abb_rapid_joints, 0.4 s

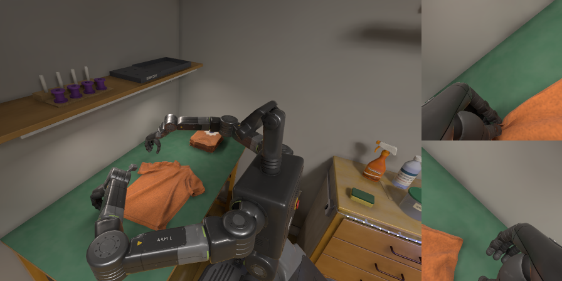R joints 100 23 -89 62 -107 57 -151, 715 -124 68, 0 0 -100, 97 25 0, 33, tips 15 23 125, 21 71 126, 5 71 125, -13 72 122, -28 74 109. L joints 94 46 -88 92 55 -69 61, 626 245 29, -2 0 -100, -99 -15 2, 0, tips 15 -40 125, 22 -51 126, 2 -48 126, -13 -47 122, -28 -49 109. Torso joints 186. Base. Camera -27 599 776, 40 -76 -52, -86 -51 8
T_ROB_R: MoveAbsJ [99.6,23.5,-89.4,61.6,-107.0,57.4,-151.3], vmax, fine, tool0;
T_ROB_R: g_MoveTo 33.3;
T_ROB_R: Set_thumb [15.2,22.8,124.6];
T_ROB_R: Set_index [20.9,71.0,125.8];
T_ROB_R: Set_middle [4.5,71.2,125.3];
T_ROB_R: Set_ring [-12.5,72.3,122.0];
T_ROB_R: Set_little [-27.6,74.0,109.2];
T_ROB_L: MoveAbsJ [93.8,46.3,-87.6,92.0,55.4,-68.9,60.7], vmax, fine, tool0;
T_ROB_L: g_MoveTo 0.0;
T_ROB_L: Set_thumb [15.1,-39.7,125.2];
T_ROB_L: Set_index [21.7,-51.2,125.9];
T_ROB_L: Set_middle [1.8,-48.4,126.1];
T_ROB_L: Set_ring [-12.7,-46.5,121.6];
T_ROB_L: Set_little [-27.9,-49.2,108.8];
Set_torso [186.0];
Set_base [0.0,0.0,0.0];

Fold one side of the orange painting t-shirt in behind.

T_ROB_R: g_MoveTo 33.7;
T_ROB_R: Set_thumb [15.3,22.5,124.6];
T_ROB_R: Set_index [21.6,71.2,125.3];
T_ROB_R: Set_middle [4.6,71.4,125.4];
T_ROB_R: Set_ring [-12.5,72.7,122.0];
T_ROB_R: Set_little [-27.6,74.0,109.3];
T_ROB_L: MoveAbsJ [93.4,40.2,-86.8,87.9,55.6,-68.2,58.8], vmax, fine, tool0;
T_ROB_L: Set_thumb [20.6,-82.0,100.8];
T_ROB_L: Set_index [17.9,-25.0,112.8];
T_ROB_L: Set_middle [5.7,-36.8,119.3];
Set_base [0.0,0.9,3.5];
